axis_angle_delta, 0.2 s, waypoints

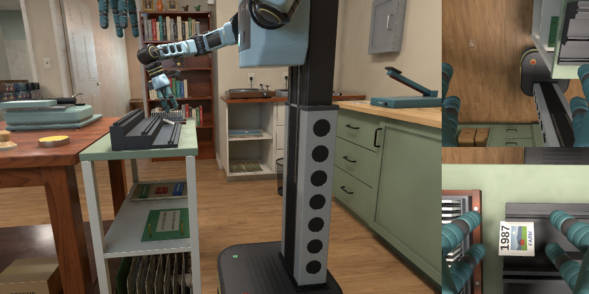R 378 -252 886, -34 -2 -94, -2 100 -1, 63, tips 19 -39 131, 19 39 131, -19 39 131, -19 -39 131. L 438 269 1114, 0 0 -100, 0 -100 0, 112, tips 19 66 131, 19 -66 131, -19 -66 131, -19 66 131. Base. Camera 293 964 1005, -9 -97 -24, -99 10 -2

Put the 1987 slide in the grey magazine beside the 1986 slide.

right position: 0.0 0.1 -0.5; rotation: 0.02 0.05 -1.00 0.6; gripper: 6.3; thumb: 0.0 0.0 0.0; index: 0.0 0.0 0.0; middle: 0.0 0.1 0.0; ring: 0.0 0.0 0.0
left position: 0.0 0.0 0.0
base: 0.0 0.0 0.0
